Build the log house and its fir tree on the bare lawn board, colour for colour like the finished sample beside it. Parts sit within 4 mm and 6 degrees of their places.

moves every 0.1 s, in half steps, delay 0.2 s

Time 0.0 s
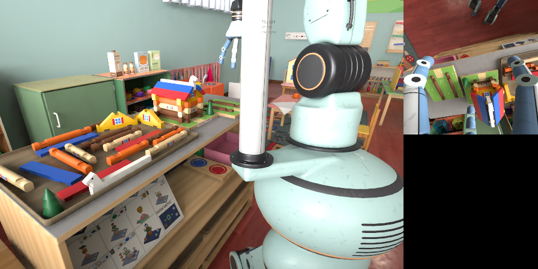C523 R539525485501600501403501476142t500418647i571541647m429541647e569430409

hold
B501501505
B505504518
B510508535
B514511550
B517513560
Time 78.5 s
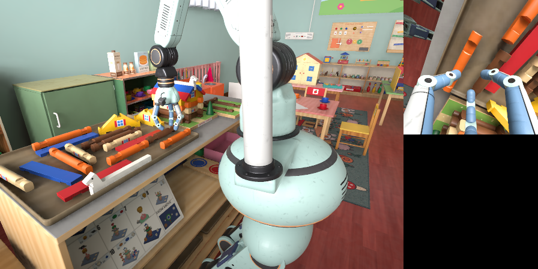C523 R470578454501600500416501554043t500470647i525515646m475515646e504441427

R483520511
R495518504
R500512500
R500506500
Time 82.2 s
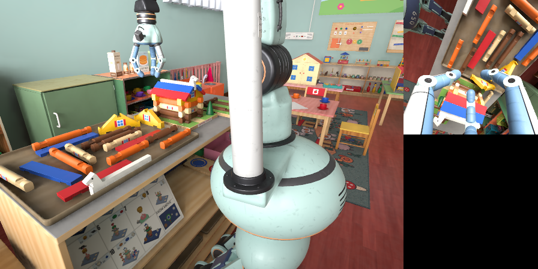C523 R457530444500600500417500555043t500470647i525515646m475515646e518428396

B500530496
B500526497
B500522498
B500516499
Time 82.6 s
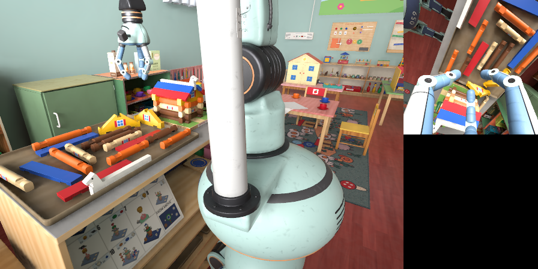C523 R450530434500600500417500556043t500470647i525515646m475515646e511428384

B500510499
hold
hold
R503502504t500499500i501501500m499500500 B500500500
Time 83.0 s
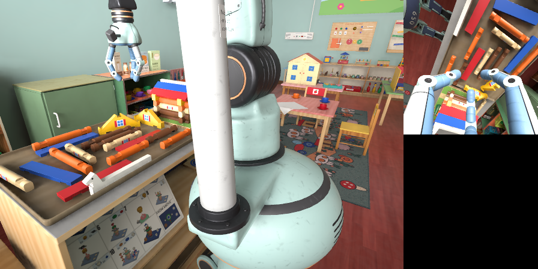C523 R448530430500600500417500556043t500470647i525515646m475515646e508428380

R506514510t500496500i504502500m496502500
R509528516502500501500
R519550533504500505500
R528568549505500507500
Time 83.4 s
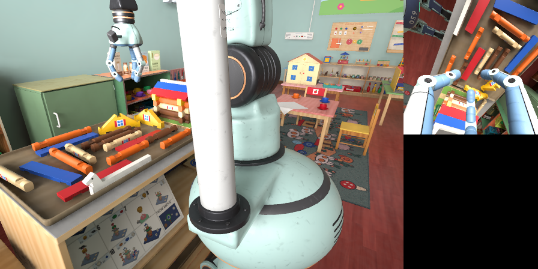C523 R449532431500600500417500556047t500468647i527516646m473516646e507428382

R532578554506500510500
R533582557509498512500
R533584557509498512500
R533582557509500512500
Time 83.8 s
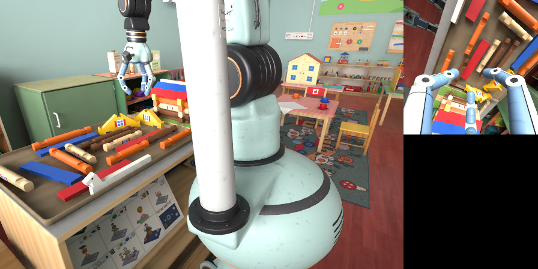C523 R455550443492600505417491555051t500466647i529517646m471517646e502431389

R531584556509500512500
R530582550509498512500
R524574540
R518562526505500503500
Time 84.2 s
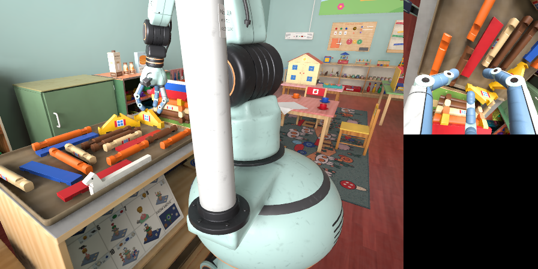C523 R461566454484598509418482554051t500466647i529517646m471517646e497437403

R509544514
R503526504
R500514500
hold
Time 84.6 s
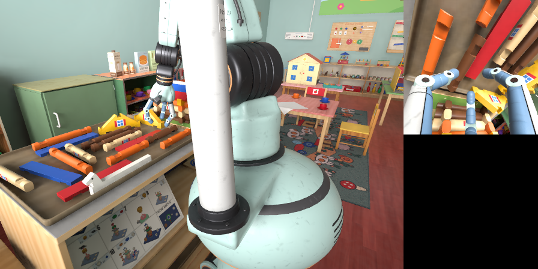C523 R464579459482598512418478553051t500466647i529517646m471517646e494442411

R500504500
hold
hold
hold
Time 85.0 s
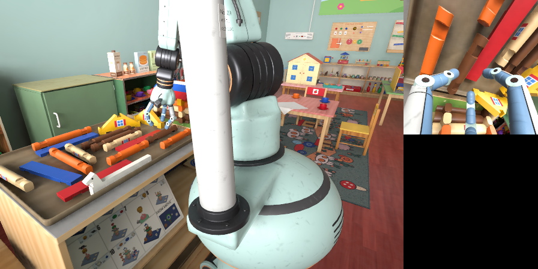C523 R464580459482598512418478553051t500466647i529517646m471517646e494443412

R499512497
R499524497
R498528499
R500526500
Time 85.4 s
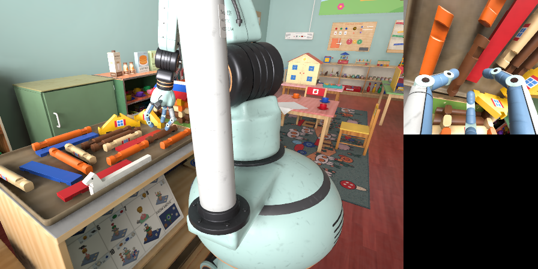C523 R464582459482598512418478553051t500466647i529517646m471517646e493445414

R500520500
R501516498
R500514500
R500512500
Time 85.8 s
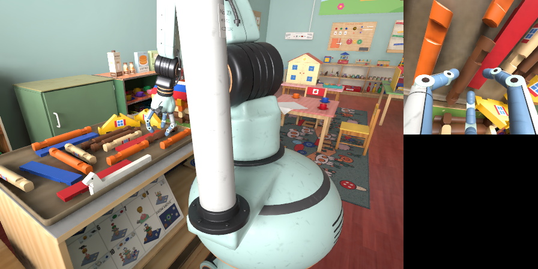C523 R464587459482598512418478553051t500466647i529517646m471517646e491447417

R500506500
hold
hold
Rt500516501i490495500m510494500
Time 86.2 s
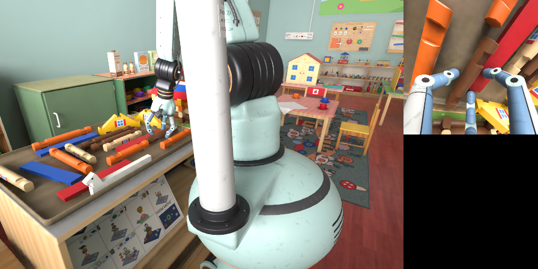C523 R464589459482598512418478553051t500466647i529517646m471517646e490448418

Rt500514502
Rt500516501
Rt500518498i493495499m508495499
Rt500520497i492492498m509492498
Rt500522495i490487497m511488497
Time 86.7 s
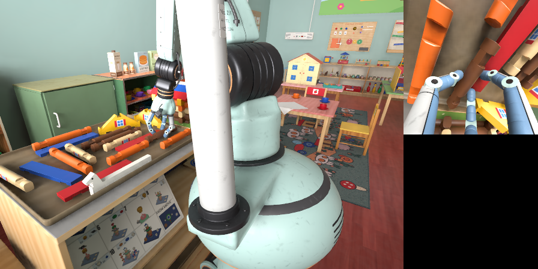C523 R464589459482598512418478553036t500476650i522515647m478515647e490448418

Ri489483495m512483495
Ri489479493m512479493
Ri489476490m510477490
hold
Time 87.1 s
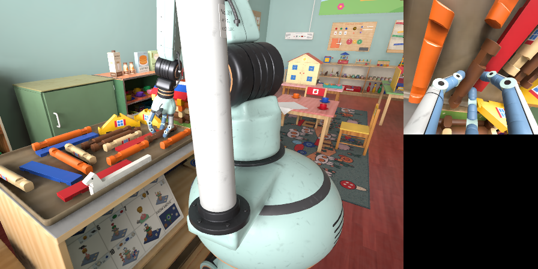C523 R464588459482598512418478553031t500478653i519515648m482515648e491448417

hold
hold
R500496500i503502501m496502502
R499482502i506507503m492506504
